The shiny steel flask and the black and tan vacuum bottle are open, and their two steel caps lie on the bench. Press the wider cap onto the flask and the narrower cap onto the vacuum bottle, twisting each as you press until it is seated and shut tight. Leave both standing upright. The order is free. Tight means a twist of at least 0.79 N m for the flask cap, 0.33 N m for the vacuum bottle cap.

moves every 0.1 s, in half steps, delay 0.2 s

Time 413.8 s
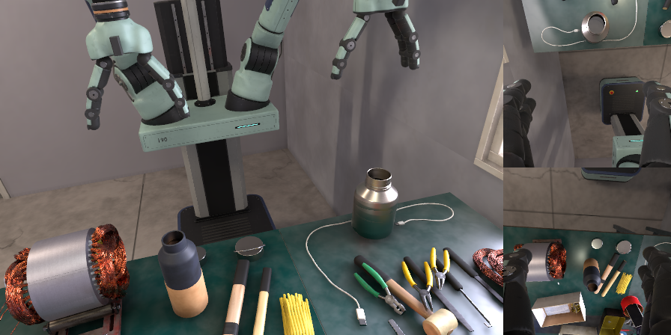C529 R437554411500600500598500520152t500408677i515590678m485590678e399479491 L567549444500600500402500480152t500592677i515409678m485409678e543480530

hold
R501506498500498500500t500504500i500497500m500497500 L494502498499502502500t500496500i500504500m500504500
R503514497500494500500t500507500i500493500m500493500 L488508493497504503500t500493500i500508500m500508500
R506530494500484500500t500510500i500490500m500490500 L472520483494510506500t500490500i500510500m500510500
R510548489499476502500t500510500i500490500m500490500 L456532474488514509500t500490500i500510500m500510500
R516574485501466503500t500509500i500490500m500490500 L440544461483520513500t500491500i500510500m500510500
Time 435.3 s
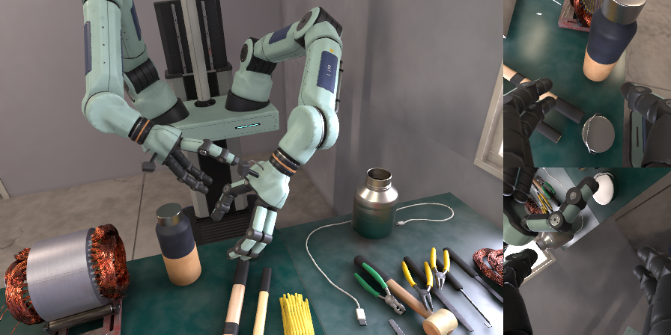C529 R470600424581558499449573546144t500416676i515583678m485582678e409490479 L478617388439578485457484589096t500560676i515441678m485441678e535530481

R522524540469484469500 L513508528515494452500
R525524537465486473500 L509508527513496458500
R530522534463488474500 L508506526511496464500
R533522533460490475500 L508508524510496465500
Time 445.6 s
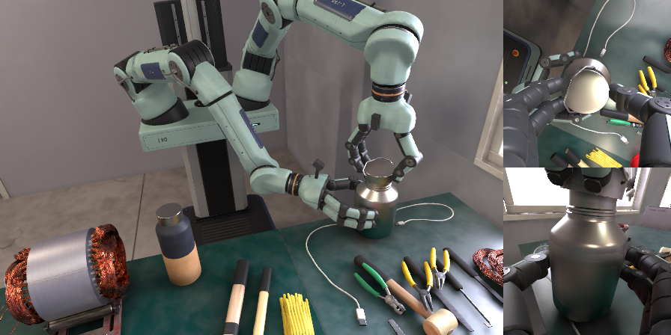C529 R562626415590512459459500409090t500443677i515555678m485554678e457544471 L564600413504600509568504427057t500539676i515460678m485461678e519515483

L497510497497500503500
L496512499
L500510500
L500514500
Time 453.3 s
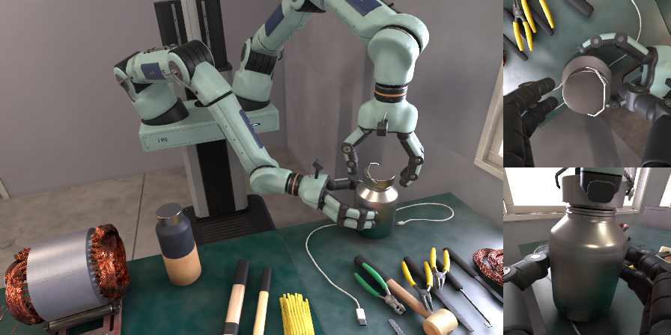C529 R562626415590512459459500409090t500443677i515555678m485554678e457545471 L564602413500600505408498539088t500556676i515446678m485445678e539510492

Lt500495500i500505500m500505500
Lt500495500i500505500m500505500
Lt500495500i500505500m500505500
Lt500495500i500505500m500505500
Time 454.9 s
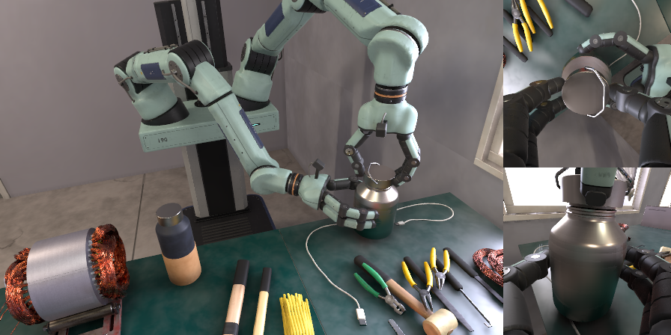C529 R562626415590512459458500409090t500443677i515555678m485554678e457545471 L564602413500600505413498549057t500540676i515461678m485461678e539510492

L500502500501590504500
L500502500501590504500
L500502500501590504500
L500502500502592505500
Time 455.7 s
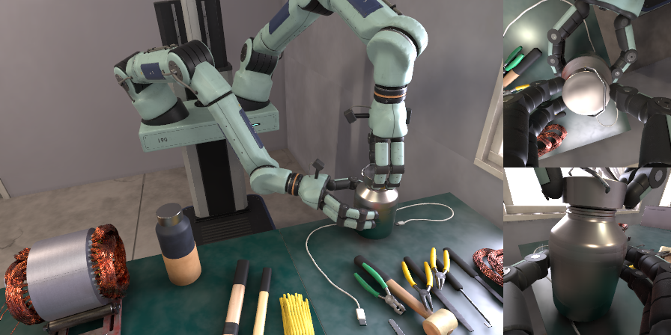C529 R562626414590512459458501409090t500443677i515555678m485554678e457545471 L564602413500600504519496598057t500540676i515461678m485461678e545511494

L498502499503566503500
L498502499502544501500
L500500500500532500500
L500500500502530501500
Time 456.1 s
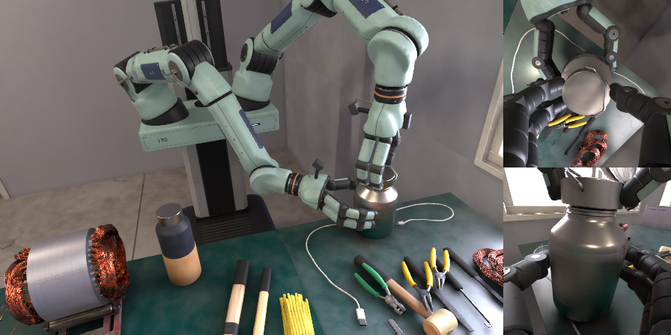C529 R562626414590512459458501409090t500443677i515555678m485554678e456545471 L564603413500600504569497572057t500540676i515461678m485461678e547512495

L500502500502530501500
L498502499502530501500
L498500499502524501500
L498500499500518500500
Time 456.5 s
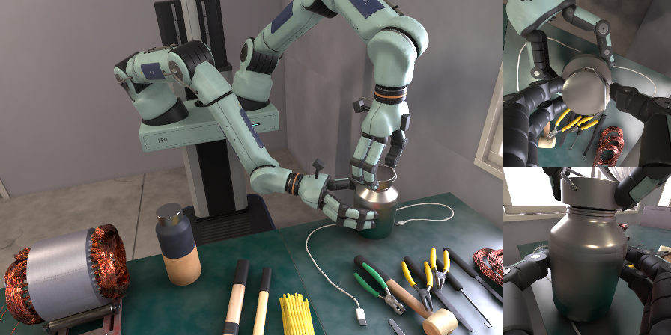C529 R562626414590512458457501410090t500443677i515555678m485554678e457544471 L564603413500600504582498557057t500540676i515461678m485461678e548513495

L498500499500514500500
L500500500502514501500
R500500500500500500500 L500500500500498500500
hold
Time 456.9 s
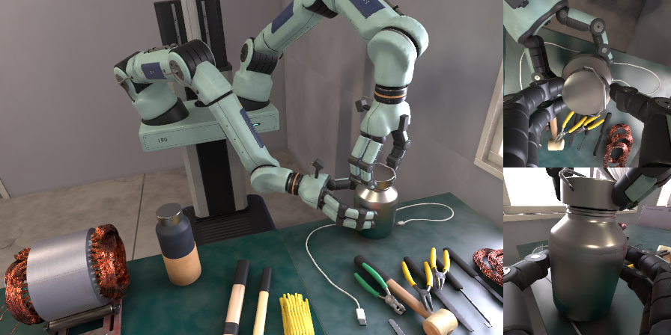C529 R562626414589512457456501410090t500443677i515555678m485554678e457544472 L564603413499600504586498551057t500540676i515461678m485461678e548513495

hold
hold
hold
R497500501t500518499i500485499m500485499 L500498500t500482496i500514498m500513498
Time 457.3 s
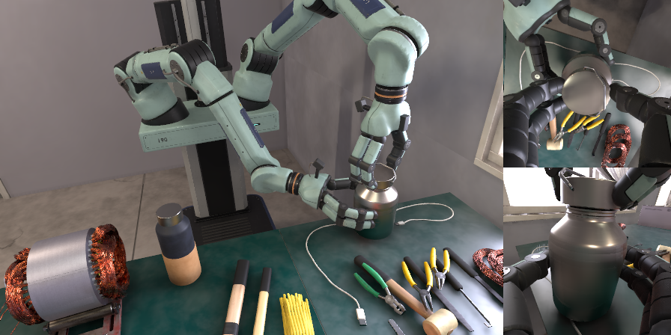C529 R562626414589512456456501410089t500443677i515555678m485554678e457544472 L564603413499600504585498553057t500540676i515461678m485461678e548513495

Rt500502500i500498500m500498500 L497496501t500498500i500501500m500501500
R497500501t500499500i500501500m500501500 Lt500501500i500499500m500499500
hold
R495500502t500499500i500501500m500501500 L500498500t500500499
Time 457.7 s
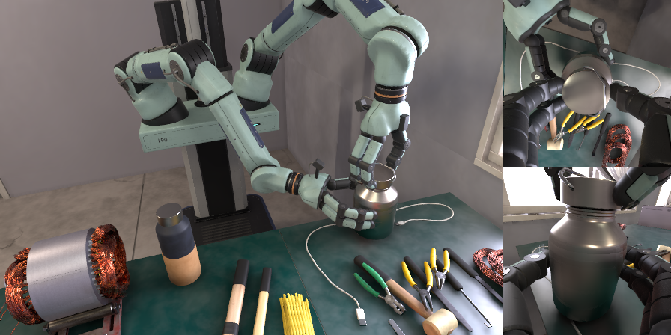C529 R561626415589512457456501410093t500441677i515557678m485555678e457544472 L564602413500600504585498553060t500542677i515459678m485459678e548512496

R492498504 L500496500t500500499i500499500m500499500
R482496508t500496500i500504500m500504500 L500486500t500503500i500496500m500496500
R469494516t500492500i500508500m500510500 L500474500t500508500i500491500m500491500
R448492526t500489500i500510500m500512500 L502462505t500513501i500489500m500488500
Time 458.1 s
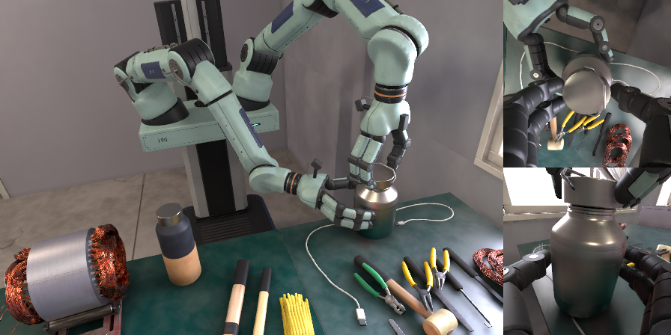C529 R560626416589512457457501410097t500439677i515558678m485557678e456543471 L564601413500600504585498553064t500544676i515457678m485457678e548512496

R433490531t500490500i500511500m500512500 L506454513t500512500i500489500m500488500
R431490532t500489500i500511500m500511500 L514450526498500499500t500508500i500492500
R439492529t500493500 L520454539496500499500t500503500
R456494522 L527464548i500498500
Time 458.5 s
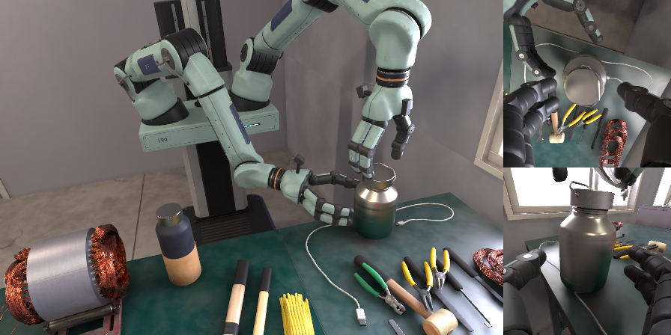C529 R547624422589512457456501410123t500426677i515571678m485571678e452535471 L565592416500600503585498553090t500557676i515445678m485445678e548507499

R472494513t500500499 L527474548497500501500
R487498506 L519484535497500501500
L513490522
hold
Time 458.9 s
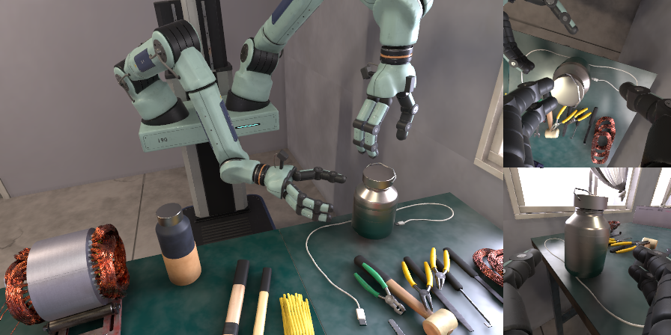C529 R540623425589512457456501410129t500423676i515575678m485575678e450532470 L571586425500600500585500553092t500558677i515444678m485444678e551499509

R500500500t500500501
L499500502
hold
hold
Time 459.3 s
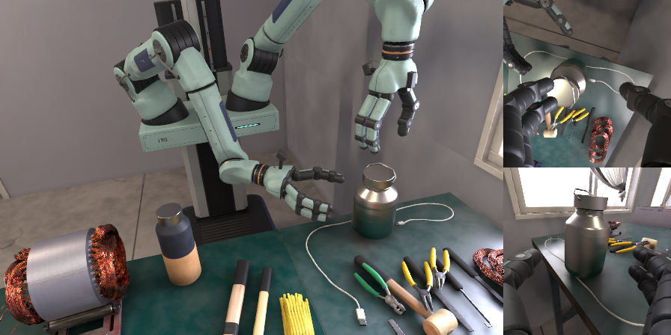C529 R540623425589512457457501410130t500423677i515575678m485575678e450532470 L571586426500600500585500553092t500558677i515444678m485444678e552498510

hold
hold
hold
hold
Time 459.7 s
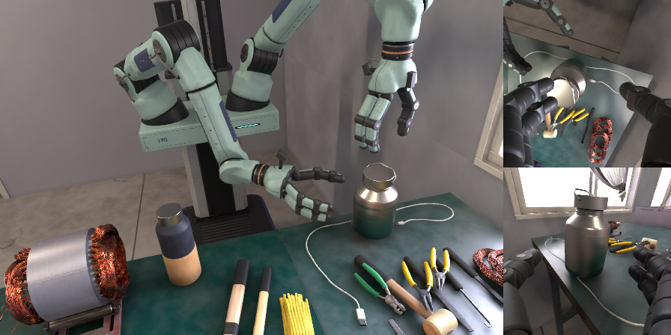C529 R540623425589512457457501410129t500423677i515575678m485575678e450532470 L571586426500600501585500553092t500558677i515444678m485444678e552498510

hold
hold
hold
hold
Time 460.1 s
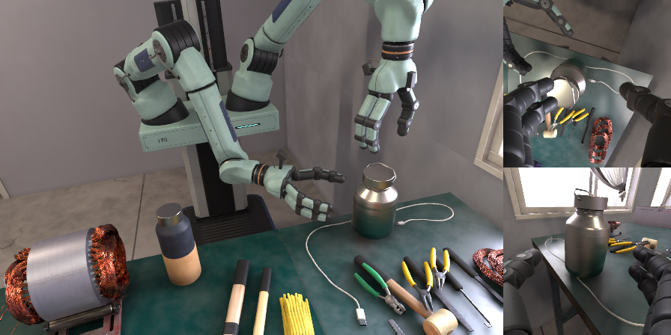C529 R540623425589512457457501410129t500423677i515575678m485575678e450532470 L571586426500600501585500553092t500558677i515444678m485444678e552498510

hold
hold
hold
hold
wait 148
done
